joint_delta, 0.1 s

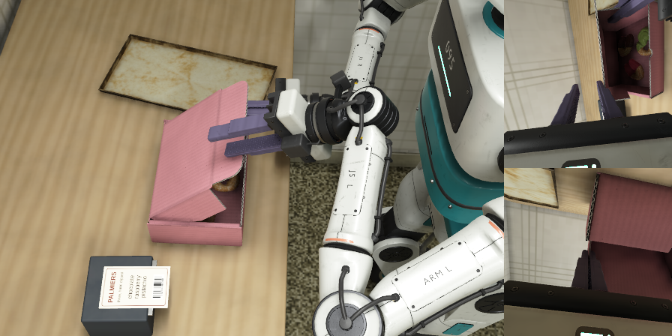R joints 22 35 -72 118 -55 -76 87, 508 -132 118, 100 -5 -6, 5 100 -2, 2. L joints 71 28 -76 135 22 -98 -8, 481 33 245, 83 -20 -52, -52 3 -85, 38. Torso joints 387. Base. Camera 443 661 1094, -1 -56 -83, -100 1 0

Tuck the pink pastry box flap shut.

R500499501499505500498498 L476491448507447497530501 T501 B500500500
